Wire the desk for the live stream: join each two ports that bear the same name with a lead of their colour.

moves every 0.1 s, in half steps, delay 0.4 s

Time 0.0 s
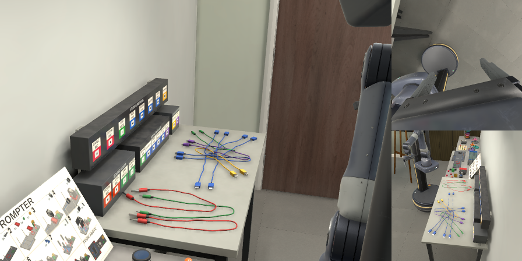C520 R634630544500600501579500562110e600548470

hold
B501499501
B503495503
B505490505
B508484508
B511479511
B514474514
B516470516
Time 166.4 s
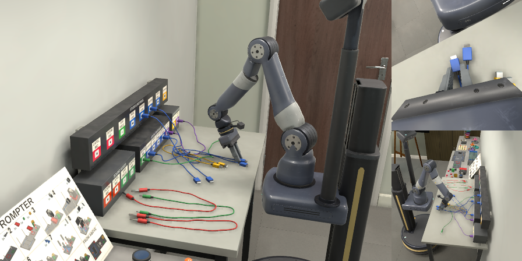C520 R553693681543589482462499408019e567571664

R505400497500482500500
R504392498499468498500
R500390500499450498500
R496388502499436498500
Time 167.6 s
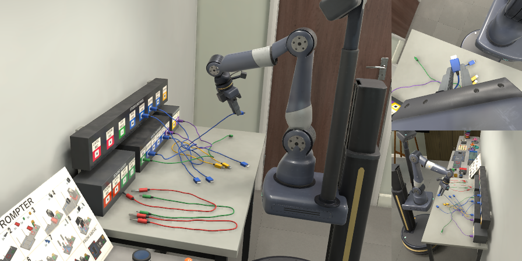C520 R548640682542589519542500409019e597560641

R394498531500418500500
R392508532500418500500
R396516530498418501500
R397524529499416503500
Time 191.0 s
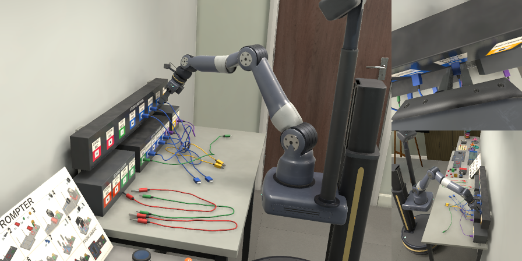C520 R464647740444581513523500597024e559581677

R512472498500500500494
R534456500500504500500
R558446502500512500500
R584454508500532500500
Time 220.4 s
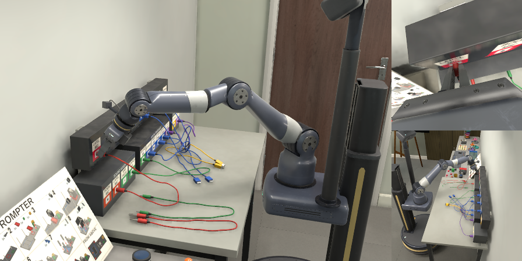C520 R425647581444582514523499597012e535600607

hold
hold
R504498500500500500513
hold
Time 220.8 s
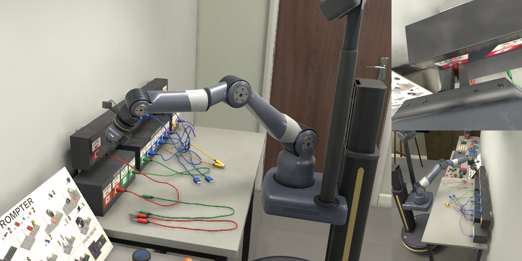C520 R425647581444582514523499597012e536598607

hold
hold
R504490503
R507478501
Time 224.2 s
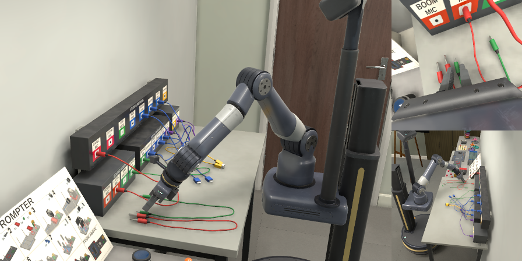C520 R464688566444582514525500597017e551588598

hold
hold
R501502502500500500483
hold
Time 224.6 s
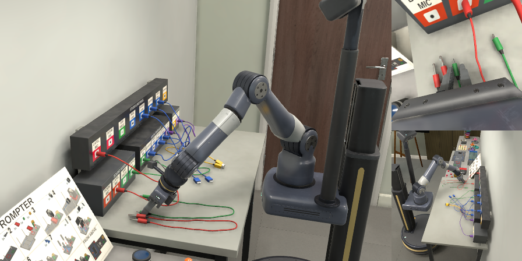C520 R462693567444582514525500597017e548591597

R501502502
hold
hold
hold
R503490501
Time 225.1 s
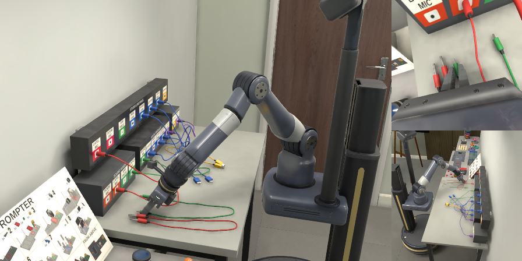C520 R462693566444582514525500597010e548591597

R505474502
R512448505
R519428510
R529414520
R539412533
R543416545
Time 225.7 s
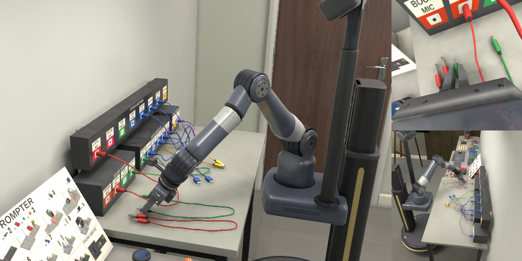C520 R463690566444582514525500597010e549590597

R542424557500498500500
R532430571
R517438582
R505446588
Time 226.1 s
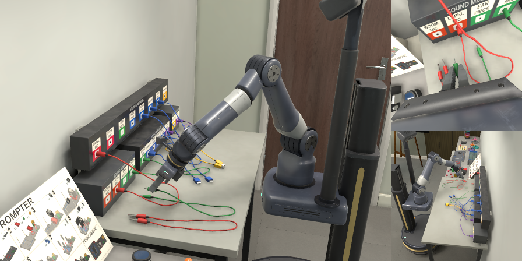C520 R470671572444582514525501597010e559579604

R496452593
R488458595
R482462596500498500500
R472466595
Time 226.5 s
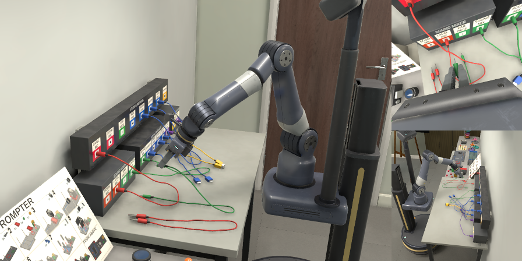C520 R475656588444582513524501597010e570568617

R462470594
R450478587
R438488578
R429498562
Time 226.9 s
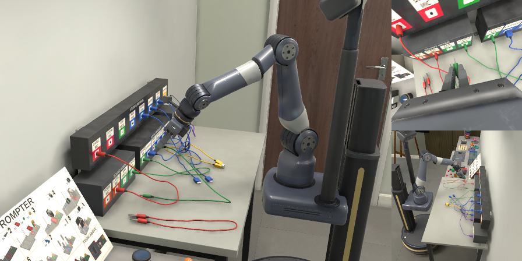C520 R471648608444582512523501597010e576564627

R428504551
R439510534
R451512522501498502500
R467510514
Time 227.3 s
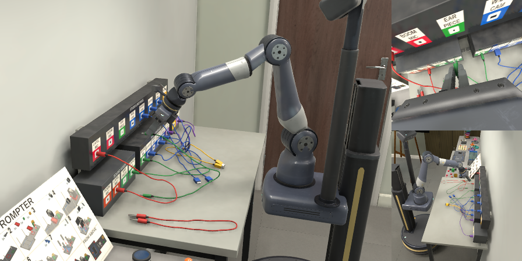C520 R461644624444582512523501597010e571565632

R481506508
hold
R500498500
hold
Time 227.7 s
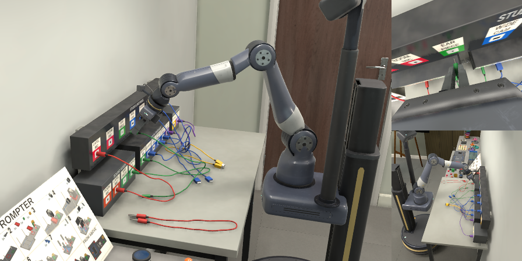C520 R446646633444582513522500598010e559571633

hold
hold
hold
hold
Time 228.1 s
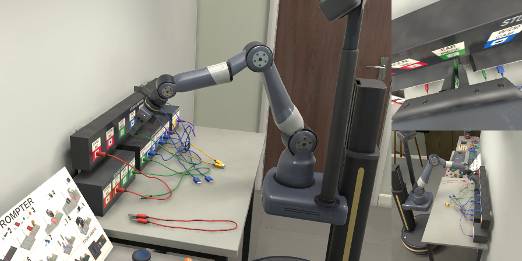C520 R444647633443581513522500598010e557572633

R498498501
R495498503
R493498504
R491498505
R487500505
R485500506
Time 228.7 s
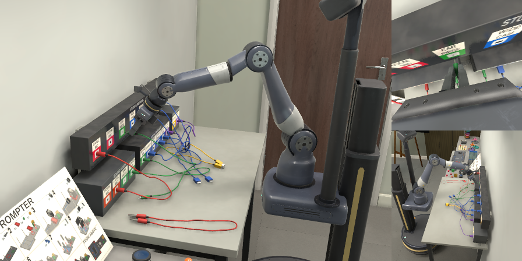C520 R444647633443581513522500598010e557572633

R484498504
R482498505501500502500
R481498506500500504500
R481498506501500506500
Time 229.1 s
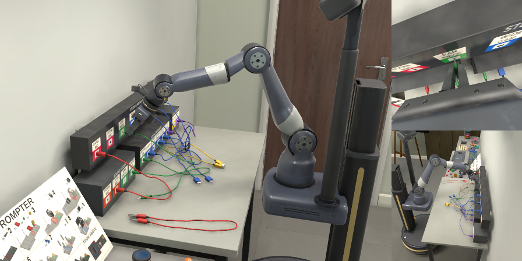C520 R441647634443581513522500598010e555574633

R476498506
R470498507502500508500
R468498508
hold
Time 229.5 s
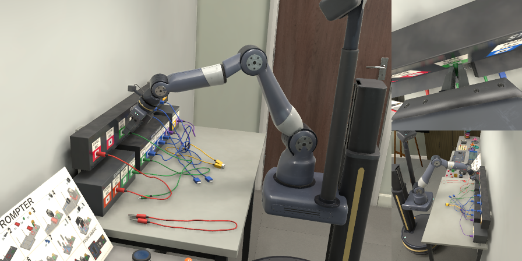C520 R438647634444582513522500597010e552576633

hold
hold
R489498504500500504500
R503498501501500502500
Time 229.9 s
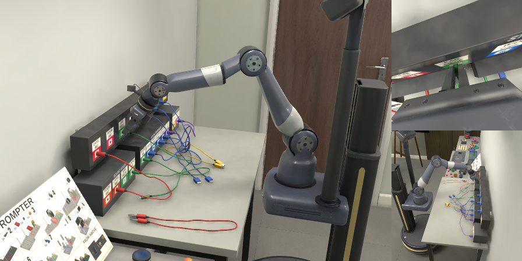C520 R438647634444582514523499597010e551577633

R504498500500500500500
R504498500
hold
hold
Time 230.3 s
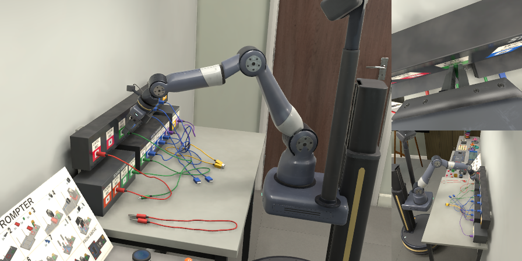C520 R437647634444582514523499597010e551576633

hold
R504498500500500500513
hold
hold
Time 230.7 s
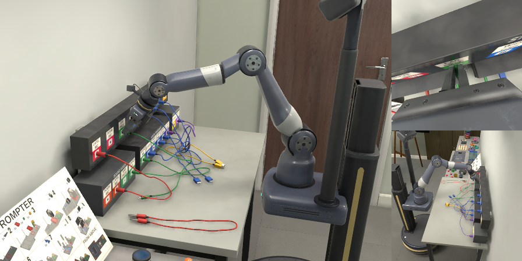C520 R437647634444582514523499597010e551576633

hold
hold
hold
hold
hold
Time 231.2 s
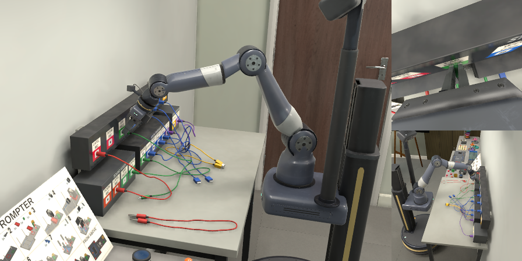C520 R437647634444582514523499597010e552576633

R504492500
R507478501
R519462492500500500490
R535446476500498500500
R550446454500492500500
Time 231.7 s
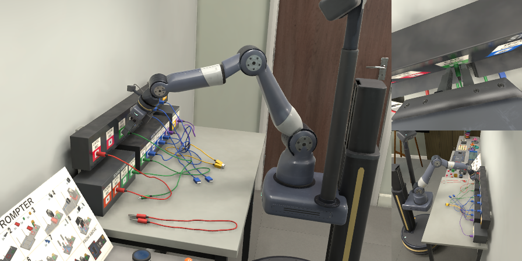C520 R438647634444582514523499597023e552576633

R564460433500484500500
R571484418500478500500
R571504413498474501500
R561526416498472501500
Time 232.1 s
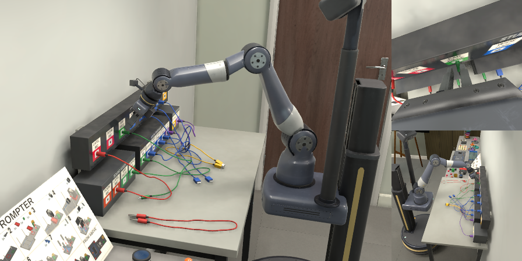C520 R442640632444582514522499597013e557573633

R550548425499470498500
R536570437499470498500
R524590448498472501500
R513602461498470501500
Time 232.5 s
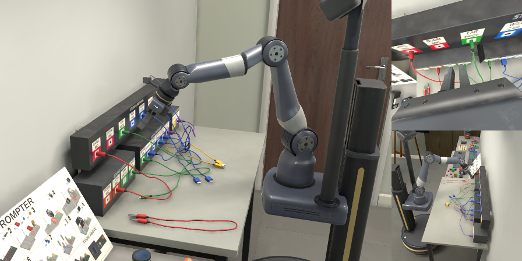C520 R454635617442581506510499600013e570566630

R502606474499470498500
R495606482499474498500
R492600489498480501500
R491590491498486501512
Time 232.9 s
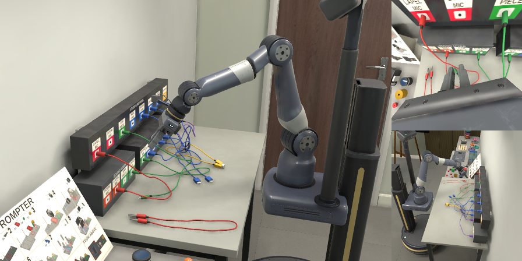C520 R465650600442581492485499599013e571566628

R491570496500492500500
R495550498
R497530499
R500516500
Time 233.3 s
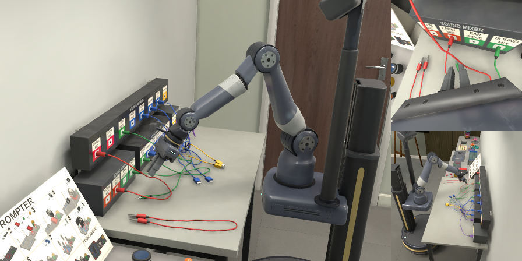C520 R464674596445581481467500594013e559572625

hold
hold
hold
hold
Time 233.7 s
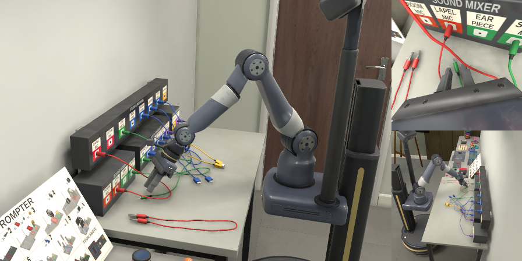C520 R462686595446582479463500593025e551578623

hold
R498508496500494500500
R496518493500488500500
R494522494500490500500
R495520496498494501500
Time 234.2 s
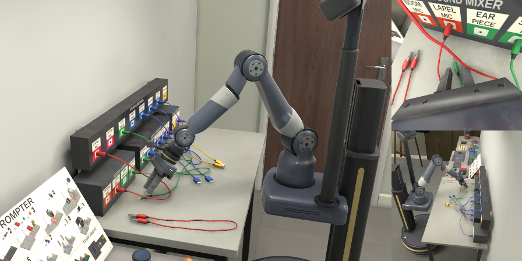C520 R462687595446581479463500593025e550578623

R496516497
R497508499
R500502500
hold
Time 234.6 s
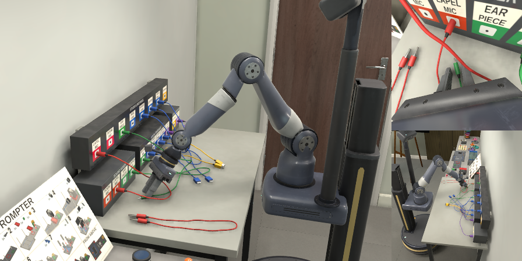C520 R461691593448582476457500590025e548580622

R501502502500500500475
hold
hold
hold
hold
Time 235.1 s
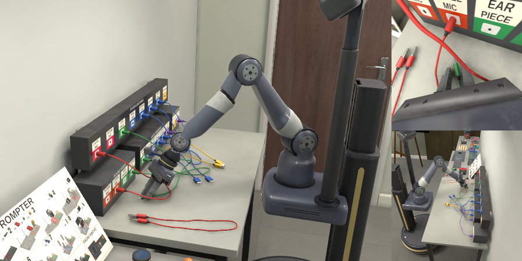C520 R460692593447581475457500590025e546582622

hold
hold
hold
R504500500502500495500
R507498501502500492500
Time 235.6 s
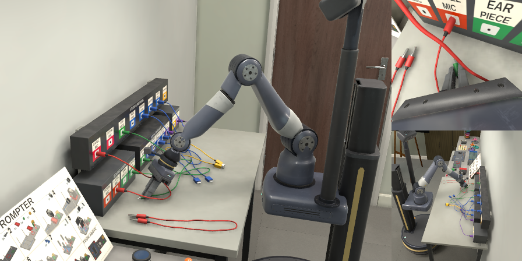C520 R460692593447581475457500590009e546582622

R511494503507500487500
R517488507508500482500
R525478512512504473500
R533466518515508465500
R539450525515522460500
